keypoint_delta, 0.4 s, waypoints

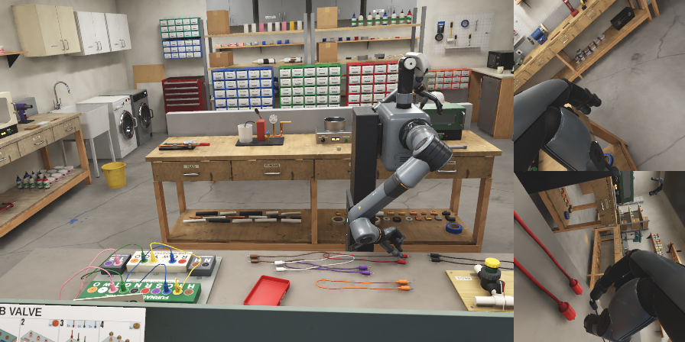R 495 815 1319, 68 72 -14, 40 -20 89, 9, tips 17 28 123, 25 64 125, 6 44 75, -13 41 66. L 963 510 2291, 0 100 0, -99 0 12, 96, tips 17 13 122, 29 -106 123, 6 -107 125, -18 -107 121. Base. Camera 868, -2 33 94, 100 5 0

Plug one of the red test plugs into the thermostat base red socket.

R503537499497501496500500504t500499500i500501500m500500500r500500500 L500499499 B500500500
